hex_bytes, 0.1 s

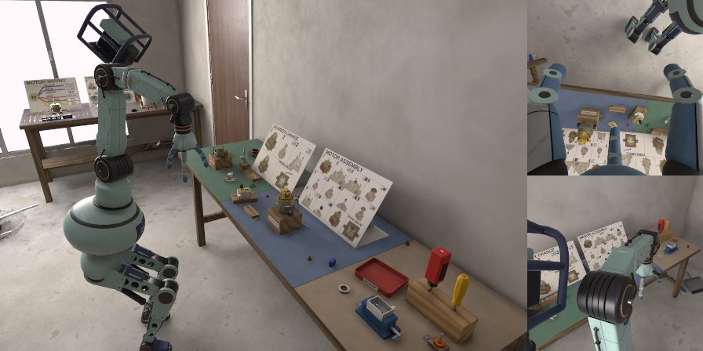R -288 551 1203, 0 100 0, -12 0 99, 142, tips 0 -82 147, 71 41 147, -71 41 147. Base. Camera 865, 0 43 90, 100 -1 0

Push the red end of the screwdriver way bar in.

80080080080080080000080080080080080080080080080087C76A803
